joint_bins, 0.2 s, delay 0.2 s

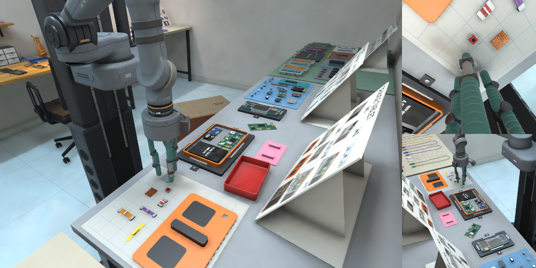R joints 72 -73 49 125 -4 7 4, 409 -145 27, 0 0 -100, -4 -100 0, 41. Torso joints 863. Base. Camera 800 -538 488, -48 71 -52, 83 55 -2

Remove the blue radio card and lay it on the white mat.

111 118 116 129 128 139 181 82 128 128 128 128
